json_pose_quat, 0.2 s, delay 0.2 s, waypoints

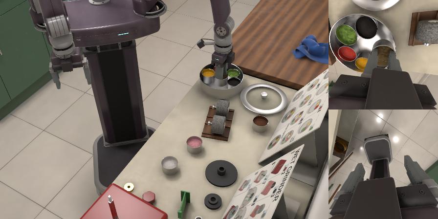R 327 -123 256, 0 0 -100, 0 -100 0, 94. L 227 437 104, 0 0 -100, 75 -66 0, 27. Camera 1374 61 1070, -72 8 -69, 17 98 -5
{"right": {"position": [0.327, -0.123, 0.256], "rotation": [0.001, 1.000, 0.000, -0.001], "gripper": 0.094}, "left": {"position": [0.227, 0.437, 0.104], "rotation": [0.000, -0.911, -0.413, -0.001], "gripper": 0.027}}

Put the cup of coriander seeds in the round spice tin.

{"right": {"rotation": [0.000, 1.000, -0.004, -0.001]}, "left": {"position": [0.226, 0.439, 0.094], "rotation": [0.001, -0.911, -0.412, 0.000], "gripper": 0.029}}
